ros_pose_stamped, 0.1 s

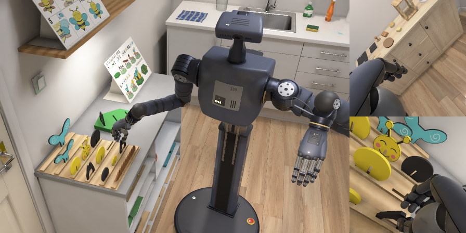R 239 -495 87, 0 0 -100, 21 -98 0, 16, tips 15 32 124, 21 63 126, 4 64 125, -12 63 122, -27 65 109. L 422 358 457, 0 0 -100, -100 0 0, 96, tips 15 12 123, 21 -106 124, 4 -106 125, -13 -107 122, -28 -104 102. Base. Camera 1286 347 1223, -71 -36 -60, -46 89 2
right_pose: {position: {x: 0.2394, y: -0.4948, z: 0.0868}, orientation: {x: 0.995, y: 0.103, z: -0.001, w: 0.000}}
right_gripper: {position: 0.0161}
right_thumb: {thumb_x: 0.0154, thumb_y: 0.0321, thumb_z: 0.1242}
right_index: {index_x: 0.0214, index_y: 0.0626, index_z: 0.1255}
right_middle: {middle_x: 0.0044, middle_y: 0.0639, middle_z: 0.1252}
right_ring: {ring_x: -0.0120, ring_y: 0.0632, ring_z: 0.1217}
right_little: {little_x: -0.0274, little_y: 0.0653, little_z: 0.1095}
left_pose: {position: {x: 0.4220, y: 0.3581, z: 0.4573}, orientation: {x: 0.707, y: -0.707, z: 0.000, w: 0.000}}
left_gripper: {position: 0.0960}
left_thumb: {thumb_x: 0.0151, thumb_y: 0.0120, thumb_z: 0.1231}
left_index: {index_x: 0.0211, index_y: -0.1057, index_z: 0.1242}
left_middle: {middle_x: 0.0040, middle_y: -0.1062, middle_z: 0.1253}
left_ring: {ring_x: -0.0125, ring_y: -0.1069, ring_z: 0.1215}
left_little: {little_x: -0.0281, little_y: -0.1044, little_z: 0.1022}
base: {forward: 0.0000, left: 0.0000, turn_left: 0.000}

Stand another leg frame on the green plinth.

right_pose: {position: {x: 0.2385, y: -0.4945, z: 0.0738}, orientation: {x: 0.995, y: 0.103, z: 0.001, w: 0.000}}
right_gripper: {position: 0.0116}
right_thumb: {thumb_x: 0.0153, thumb_y: 0.0343, thumb_z: 0.1234}
right_index: {index_x: 0.0214, index_y: 0.0586, index_z: 0.1255}
right_middle: {middle_x: 0.0044, middle_y: 0.0609, middle_z: 0.1252}
right_ring: {ring_x: -0.0121, ring_y: 0.0587, ring_z: 0.1218}
right_little: {little_x: -0.0274, little_y: 0.0608, little_z: 0.1095}
left_pose: {position: {x: 0.4220, y: 0.3581, z: 0.4571}, orientation: {x: 0.707, y: -0.707, z: 0.000, w: 0.000}}
